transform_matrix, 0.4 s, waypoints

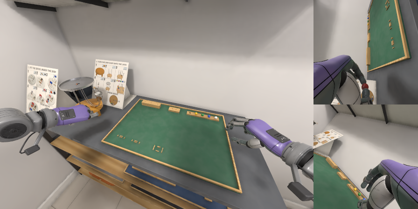R 536 -108 113, 44 43 -79, 57 55 62, 26, tips 15 26 124, 24 67 125, 6 68 125, -10 40 66. L 366 473 105, 57 46 -68, -72 68 -14, 3, tips 18 -33 106, 18 -60 107, 6 -44 65, -10 -42 58. Base. Head 26 35. Camera 180 38 432, 73 35 -58, 43 -90 0
right matrix: -0.695 0.565 0.444 0.536 0.719 0.545 0.431 -0.108 0.001 0.619 -0.786 0.113; gripper: 0.026; thumb: 0.015 0.026 0.124; index: 0.024 0.067 0.125; middle: 0.006 0.068 0.125; ring: -0.010 0.040 0.066
left matrix: -0.400 -0.717 0.571 0.366 -0.570 0.682 0.457 0.473 -0.717 -0.142 -0.682 0.105; gripper: 0.003; thumb: 0.018 -0.033 0.106; index: 0.018 -0.060 0.107; middle: 0.006 -0.044 0.065; ring: -0.010 -0.042 0.058
base: 0.000 0.000 0.000
head: 0.448 0.620

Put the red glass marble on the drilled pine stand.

right matrix: -0.695 0.566 0.444 0.535 0.719 0.545 0.430 -0.108 0.002 0.618 -0.786 0.113; ring: -0.010 0.040 0.067
left matrix: -0.374 -0.693 0.616 0.323 -0.510 0.709 0.488 0.622 -0.775 -0.132 -0.618 0.096; gripper: 0.001; thumb: 0.018 -0.035 0.105; index: 0.019 -0.056 0.106; middle: 0.006 -0.044 0.066; ring: -0.010 -0.041 0.058
head: 0.446 0.620
